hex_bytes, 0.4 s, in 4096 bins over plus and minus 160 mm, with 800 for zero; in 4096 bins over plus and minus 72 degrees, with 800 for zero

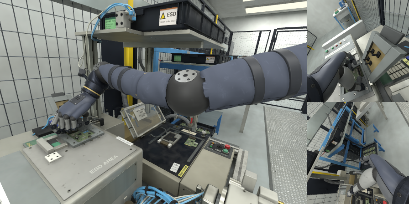R 541 38 693, -88 17 44, 47 36 80, 96, tips 15 -12 123, 21 106 124, 4 106 125, -13 107 122, -28 104 102. L -258 249 429, -13 99 9, 57 0 82, 25, tips 16 -19 107, 17 -75 108, 6 -44 74, -10 -40 66, -22 -39 60. Camera 1179, 2 30 95, 100 -5 0

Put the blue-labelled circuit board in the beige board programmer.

8008008008008008000008008008008008008008008008008008008008008008008047FF8277FF7FB800BBF800800800800800800800800800800800800800800800
